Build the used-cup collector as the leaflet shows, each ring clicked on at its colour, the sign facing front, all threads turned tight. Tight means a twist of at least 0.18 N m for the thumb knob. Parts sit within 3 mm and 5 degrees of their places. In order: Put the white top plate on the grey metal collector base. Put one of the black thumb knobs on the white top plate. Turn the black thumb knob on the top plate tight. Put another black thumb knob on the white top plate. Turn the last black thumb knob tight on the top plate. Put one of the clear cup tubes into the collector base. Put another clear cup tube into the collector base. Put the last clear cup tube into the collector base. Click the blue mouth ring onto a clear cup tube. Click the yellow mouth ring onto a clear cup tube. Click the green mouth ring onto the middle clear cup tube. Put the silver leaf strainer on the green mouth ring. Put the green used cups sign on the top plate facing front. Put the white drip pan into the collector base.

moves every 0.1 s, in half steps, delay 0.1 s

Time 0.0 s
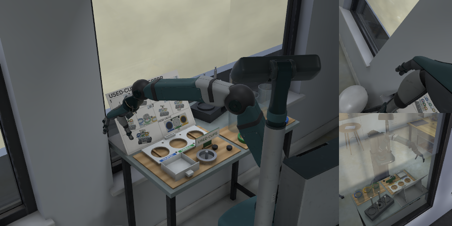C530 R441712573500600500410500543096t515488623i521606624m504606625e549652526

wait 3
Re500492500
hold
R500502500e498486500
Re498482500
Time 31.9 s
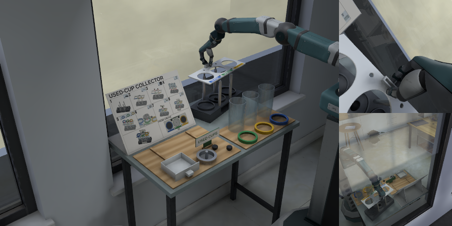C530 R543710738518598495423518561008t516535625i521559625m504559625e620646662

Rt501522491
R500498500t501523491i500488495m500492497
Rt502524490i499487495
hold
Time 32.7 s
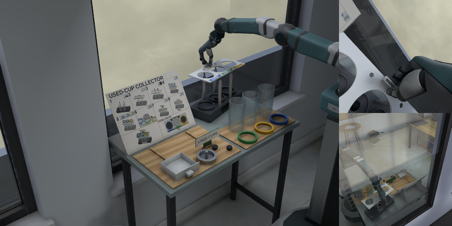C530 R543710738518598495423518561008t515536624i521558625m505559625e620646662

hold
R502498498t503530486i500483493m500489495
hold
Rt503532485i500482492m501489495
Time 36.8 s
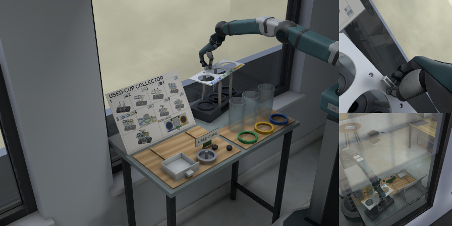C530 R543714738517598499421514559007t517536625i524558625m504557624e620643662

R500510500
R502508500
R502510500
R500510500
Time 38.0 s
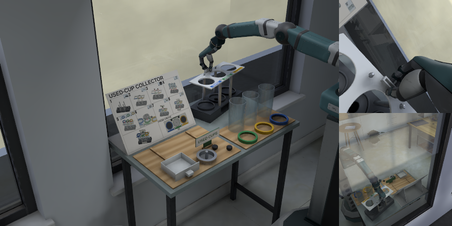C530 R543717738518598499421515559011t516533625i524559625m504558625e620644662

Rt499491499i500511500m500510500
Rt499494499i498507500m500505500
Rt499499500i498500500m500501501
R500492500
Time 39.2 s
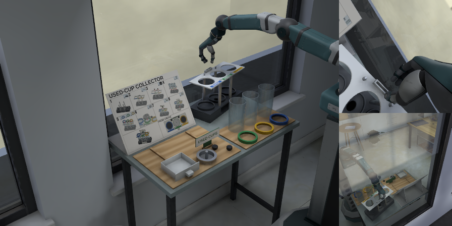C530 R543705738518598499421515559026t515526624i521567625m504567626e621640661

hold
hold
Rt500499500i500502501
Rt499491502i499512503m500492494
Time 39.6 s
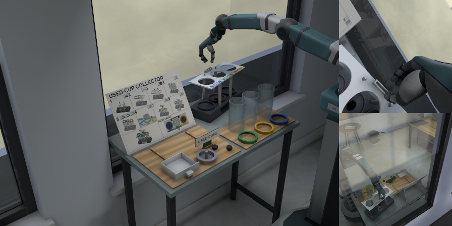C530 R543705738518598499421515559027t515526624i521567625m504567626e621640661

Rt499478502i497525502m501481477
Rt500469500i495530499m502480463
Rt501472497i496525496m502488461
Rt501482496i497514496m501495473
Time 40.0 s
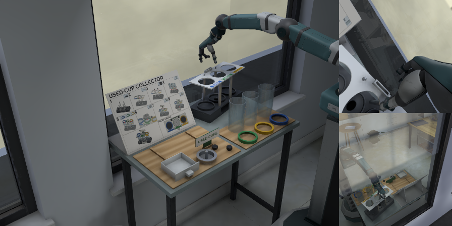C530 R543705738518598499421515559056t515500626i517596627m506546594e621640661

Rm500498490
Rt500497499m500499495
hold
hold
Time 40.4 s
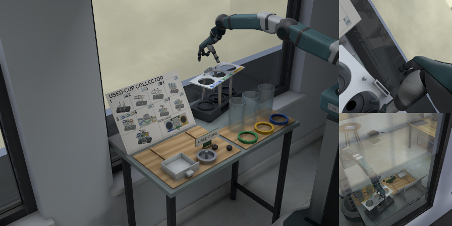C530 R543705738518598499421515559072t515488623i515605624m506543576e621640661

hold
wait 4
R503500481500498500500t500516502i500483502
R506502461500496500500t500517502i500482502
R510504434500494500500t500514501i500485501
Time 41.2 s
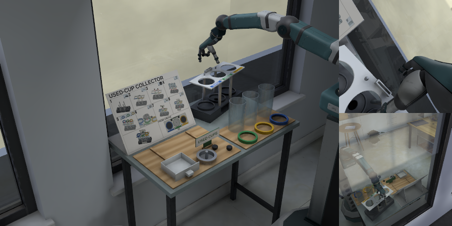C530 R544705735518598499420515558059t515496625i515595625m506544574e621637660

R515506411500492502500t500509500i500489500
R519504398500492502500t500509500i500489500
R520504394498494502500t500511500i500489500
R522506393498494502500t500510500i500495500
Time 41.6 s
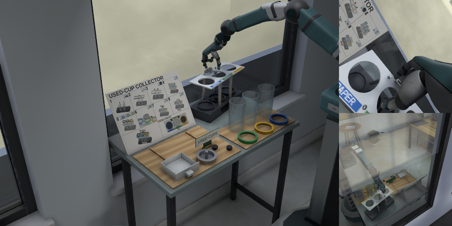C530 R548706713516599501417513554034t515512625i515578626m506544574e626613648

R522508393499494504500t500509500i500494500
R524512393499494504500t500500499i500494499
R524514393499492504500t501512497i502481496m500500498
R522518393499492504500t500504499i500495499m501500500
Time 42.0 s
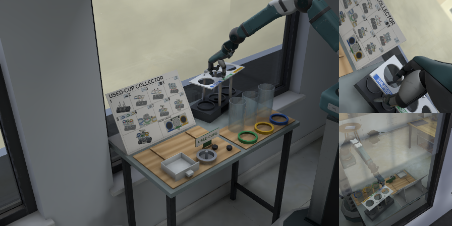C530 R553708690512599502413509549021t515520624i516568624m506543574e631601636

R520522394499492504500t501515498i501489498m500500498
R519530396499492504500t500497501i499509502m500500501
R517534398499490504500t499495501
R515540399497490505500
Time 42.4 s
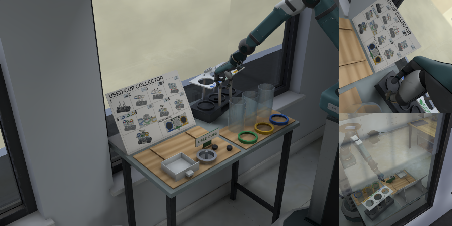C530 R557714671508600502410506544013t516526624i516566625m506543573e633596630

R513546401497490505500
R510552403497488505500t500499500
R508558406497488507500
R506564408497488505500
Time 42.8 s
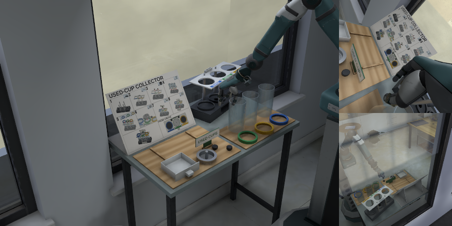C530 R559724650504600502407503536021t515521624i515572625m506543574e630596624

R505566412499486504500
R504572419499486504500
R503578425499488504500
R501582437498490502500
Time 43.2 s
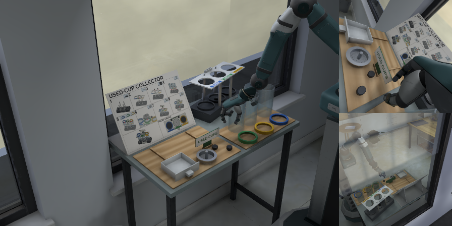C530 R560739632501600501404500527021t515521624i515572625m506543574e620603620

R499580454498492500500
R500564472
R500544488500498500500
R499522496
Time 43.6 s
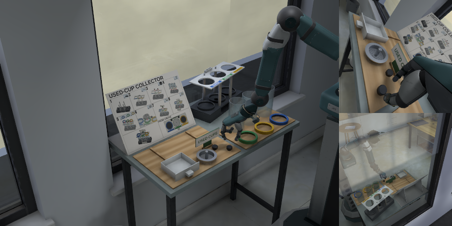C530 R560756624501600500402501522021t515521624i515572625m506543574e608617617

hold
R500500500
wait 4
R498500500
hold
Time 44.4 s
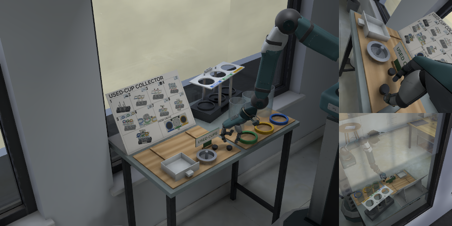C530 R560757624500600500402500521021t515521624i515572625m506543574e607618618

hold
hold
R498512500
R496522499
R496528499
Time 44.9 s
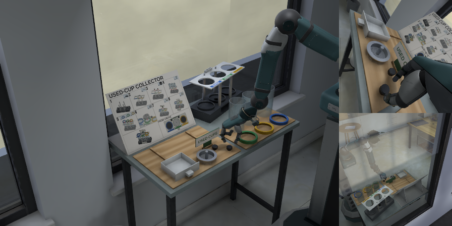C530 R560758624500600500402500521021t515521624i515572625m506543574e606620618

R498528500
R498524500
R500522500
hold
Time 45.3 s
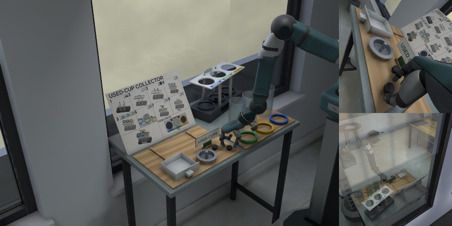C530 R559764624500600500402500521021t515521624i515572625m506543574e603625618

R500504500
hold
hold
Rt500505500i500495500
hold
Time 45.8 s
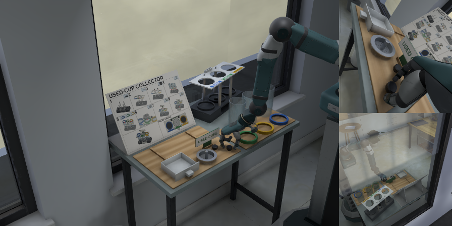C530 R559765624500600500402500521020t515522624i515571625m506543574e603626618

Ri500495500
Rt500504500i500495500
Ri500495500
Rt500499500i500499500
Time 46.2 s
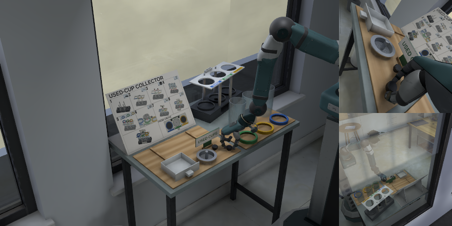C530 R559765624500600500402500521013t515527624i515566626m506543574e603626618

Rt501506499i501493498m500500499
Rt501513497i502487496m500500497
R500498500t501519495i502483494
R500484500m500500497
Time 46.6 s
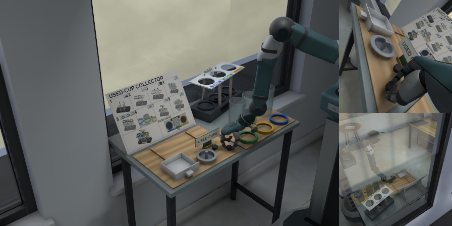C530 R559765624500600500402500521011t515528624i516564625m506544572e603625618

R500470500t502518494i502483494m500500497
R503464506m500500497
R506462515500504500500m500500497
R507448533500508500500
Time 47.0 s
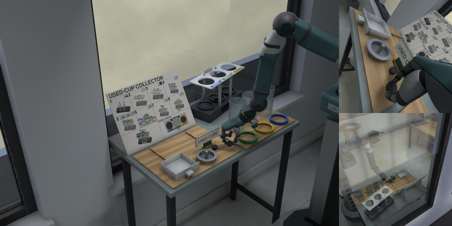C530 R560758626500600500403500523011t515528624i515563625m506544568e607619619

R509432547500512500500t502518495m500500497
R505422562500514500500
R501420571500516500500m500500497
R495422576500516500500
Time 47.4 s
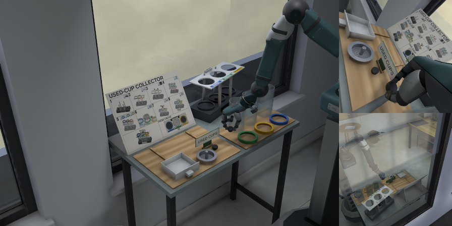C530 R561741638500600500405500533011t515528624i515563625m507544565e618606623

R492424580500516498500
R489428585500516498500m500501499
R485434587500516500500
R481438590502514500500
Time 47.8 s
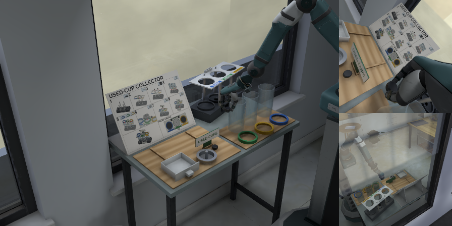C530 R558726655500600499410500544011t515528624i515563625m507544563e628598626

R478442592502514500500
R476448595500514500500
R476454597500514500500
R473458599500512500500
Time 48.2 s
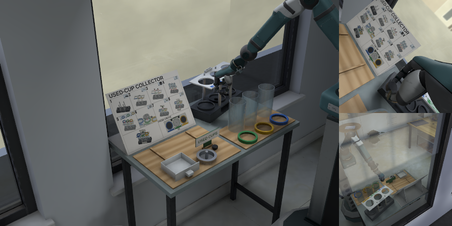C530 R553714675500600499415501553011t515528624i515563625m507545563e631598631

R471462602502512500500
R471470602502512500500
R469476602500512502500
R467482604500512502500
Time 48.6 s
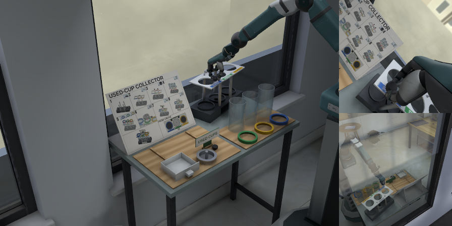C530 R546707697500600499421501561011t515528624i515563625m507545563e629604639

R469488604502510500500
R471496602502508500500
R472502593502508502500
R479506572502506502500
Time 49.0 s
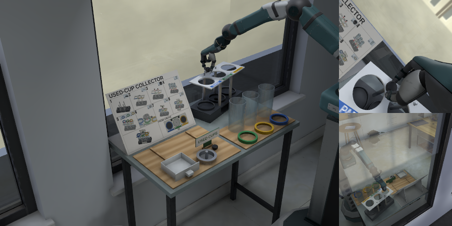C530 R539706719501600499425501566011t515528624i515563625m507545563e624617650

R487508548502504502500
R493516523
R499522508
R500514502
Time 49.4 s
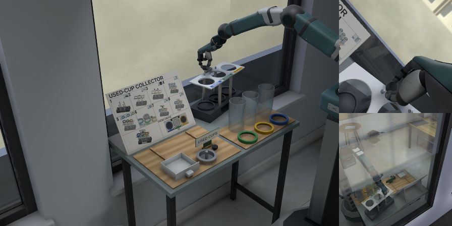C530 R537709726500600500426500567011t515528624i515563625m507545563e622624653

hold
hold
R500502498
R500504498
R502508498
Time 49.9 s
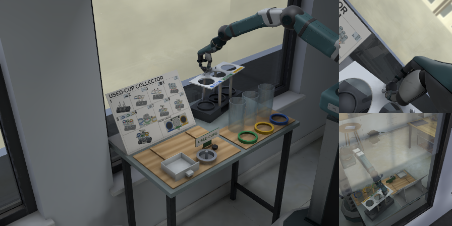C530 R537710726500600500426500567011t515528624i515563625m507545563e622624654

R502510498
R500510498
R500508498
R500508500
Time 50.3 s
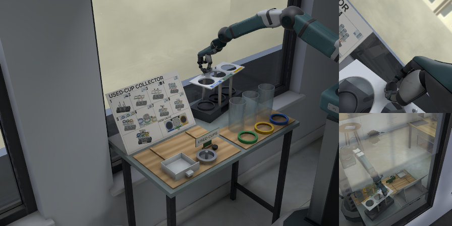C530 R537712725500600500426500567011t515528624i515563625m507545563e621625654

R500508500
R500508500
R500510500
R500508500
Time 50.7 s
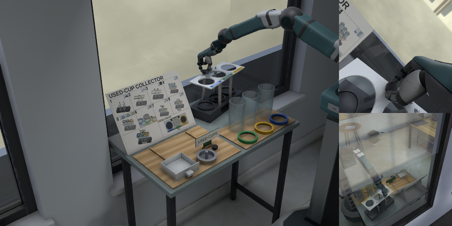C530 R537714725500600500426500567011t515528624i515563625m507545563e621626654

R500504500
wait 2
Rt501508498i502492498m500500501
Rt500496500i500504500m500500502
Rt498495500i501505500m500500503
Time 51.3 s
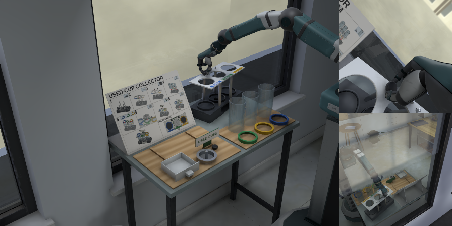C530 R537715725500600500426500567013t515527624i516564625m507545564e621626654

Rt493498500i506503500m500500503
Rt487502500i512498500
Rt486507500i514493500m500500502
Rt490508500i509492500
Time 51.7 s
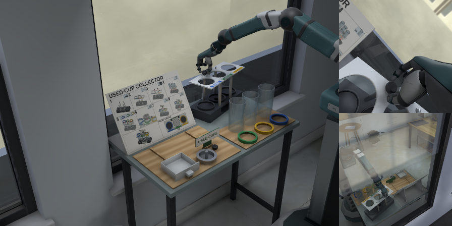C530 R537715725500600500426500567013t503526624i527565625m507545567e621627654

Rt500510500i501490499m500500502
Rt509514499i494487496
Rt513515497i492484494
Rt514509499i493488496
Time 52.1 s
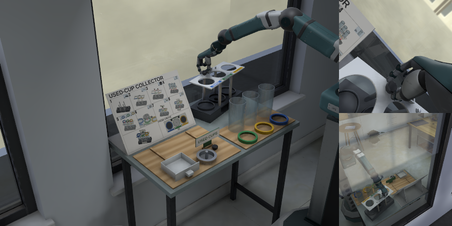C530 R537715725500600500426500567002t501535624i529557625m507545569e621627654

Rt514509499
Rt514510498i493488495m500500501
Rt513512497i493487494
Rt513513496i493487494
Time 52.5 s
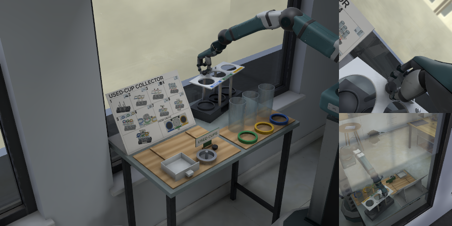C530 R537715725500600500426500567006t505531625i526560626m507545570e621627654

Rt513514495i493486493
Rt513516495
Rt512517494i497484494
Ri499484494
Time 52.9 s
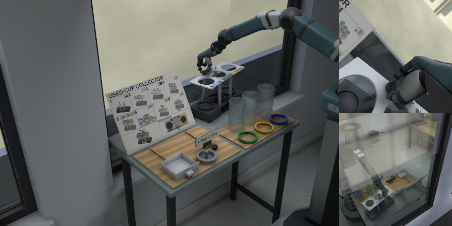C530 R537715725500600500426500567011t513528625i518563625m507545570e621627654

Rt502499499i497501500
R500500498t500496500i498504500
Rt499496500i500505500
Rt496498500i505503500
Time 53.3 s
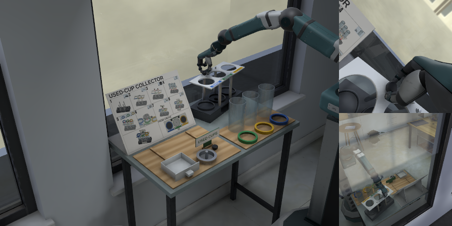C530 R537715725500600500426500567015t514525624i515566625m507545570e621627654

Rt490501500i510499500
Rt486506500i514494500
Rt487508500i512493500
Rt495509499i504492499
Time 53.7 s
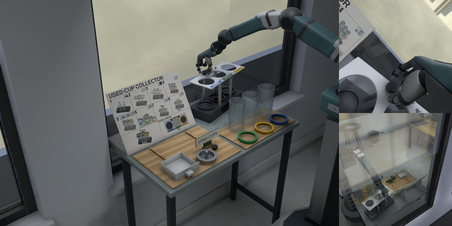C530 R537715725500600500426500567011t500528625i530563625m507545570e621627654

Rt506512499i496488497
Rt512515498i491484495
Rt515510499i493487496
Ri494488496
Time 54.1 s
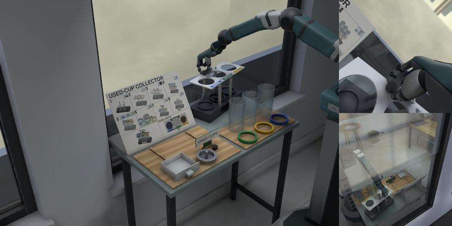C530 R537715725500600500426500567003t502534624i528558625m507545570e621627654

Rt514510498i494488495
Ri493487494
Rt512513496
Rt513514495i494486493
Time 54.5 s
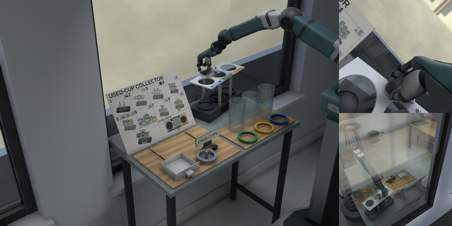C530 R537715725500600500426500567008t506530625i524561626m507545570e621627654

Rt513516494
Ri496485494
Rt510517494i497484494
Rt503500500i496501500
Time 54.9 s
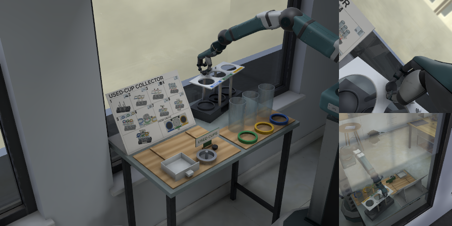C530 R537715725500600500426500567011t513528624i517563625m507545570e621627654

Rt502497500i498503500
Rt500496500i500505500
Rt498497499i502503499
Rt492500500i508500500
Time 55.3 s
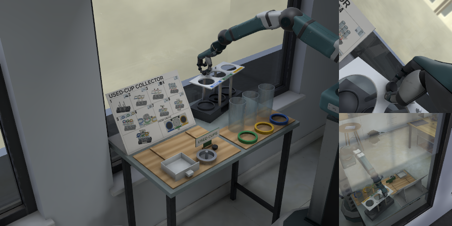C530 R537715725500600500426500567017t514524624i516567625m507545570e621627654

Rt487504500i513496500
Rt486507500i513493500
Rt492508500i508492500
Rt501511499i499490498
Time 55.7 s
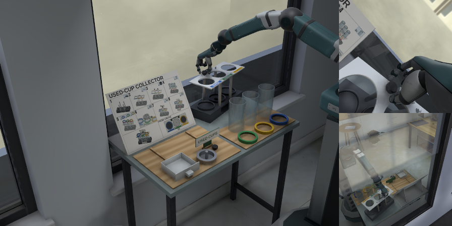C530 R537715725500600500426500567010t500528624i530562625m507545570e621627654

Rt510515498i493486496
Rt512515497i491484494
Rt514509499i493488496
Rt514509499
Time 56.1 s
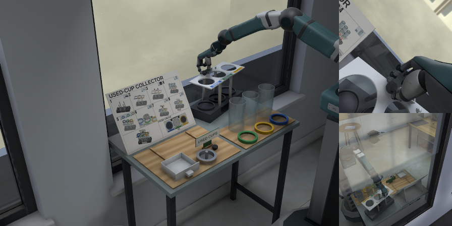C530 R537715725500600500426500567002t501535624i528558625m507545570e621627654

Rt514510498i493488495
Rt513512497i493487494
Rt513514496
Rt512515495i495486494
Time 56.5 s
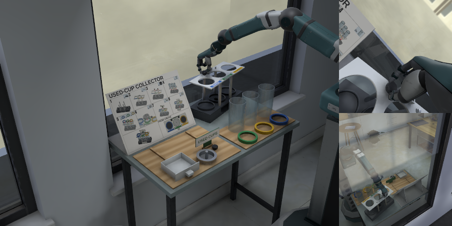C530 R537715725500600500426500567008t507530625i523561626m507545570e621627654

Rt512517494i496485494
Ri497484494
hold
Rt501499499i497502499
